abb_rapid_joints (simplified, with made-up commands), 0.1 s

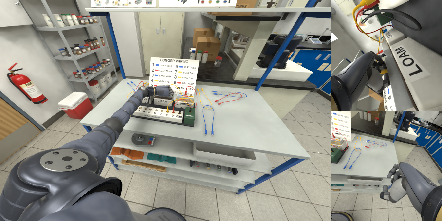R joints 53 64 -18 114 80 -90 43, 500 -300 300, 0 35 -94, 100 0 0, 15, tips 17 26 106, 17 68 108, 6 44 74, -9 40 66, -22 39 60. L joints 44 37 -17 51 111 -47 -156, 765 395 118, 97 5 -24, -6 100 -4, 4, tips 15 -33 106, 18 -61 108, 6 -45 63, -10 -43 56, -22 -41 51. Torso joints 711. Base. Head 31 42. Camera 122 43 569, 64 38 -67, 52 -86 0
T_ROB_R: MoveAbsJ [53.5,63.9,-18.4,114.0,80.1,-90.1,43.2], v10, fine, tool0;
T_ROB_R: g_MoveTo 14.8;
T_ROB_R: Set_thumb [17.5,26.1,106.5];
T_ROB_R: Set_index [17.2,68.1,107.6];
T_ROB_R: Set_middle [6.4,43.6,74.4];
T_ROB_R: Set_ring [-9.5,39.8,65.7];
T_ROB_R: Set_little [-21.5,39.2,59.8];
T_ROB_L: MoveAbsJ [44.1,36.6,-16.9,51.2,111.3,-47.2,-155.9], v10, fine, tool0;
T_ROB_L: g_MoveTo 4.3;
T_ROB_L: Set_thumb [15.3,-33.5,106.1];
T_ROB_L: Set_index [18.1,-60.5,108.2];
T_ROB_L: Set_middle [6.3,-44.9,62.9];
T_ROB_L: Set_ring [-10.0,-42.9,55.6];
T_ROB_L: Set_little [-21.7,-41.4,51.1];
Set_torso [711.2];
Set_base [0.0,0.0,0.0];
Set_head [31.1,42.1];

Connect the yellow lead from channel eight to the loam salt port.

T_ROB_R: MoveAbsJ [53.4,64.0,-18.4,114.1,80.1,-90.0,43.2], v10, fine, tool0;
T_ROB_R: g_MoveTo 15.2;
T_ROB_R: Set_thumb [17.4,26.2,106.5];
T_ROB_R: Set_index [17.5,67.7,107.5];
T_ROB_R: Set_middle [6.7,43.7,74.2];
T_ROB_R: Set_ring [-9.5,40.5,65.4];
T_ROB_R: Set_little [-21.4,39.3,59.9];
T_ROB_L: MoveAbsJ [43.2,37.4,-16.7,52.9,111.2,-47.0,-155.0], v80, fine, tool0;
T_ROB_L: g_MoveTo 10.2;
T_ROB_L: Set_thumb [16.3,-29.5,106.1];
T_ROB_L: Set_index [17.1,-65.5,107.2];
T_ROB_L: Set_middle [6.3,-43.9,69.9];
T_ROB_L: Set_ring [-10.0,-39.9,58.6];
T_ROB_L: Set_little [-20.7,-38.4,54.1];
Set_base [-0.1,0.0,0.0];
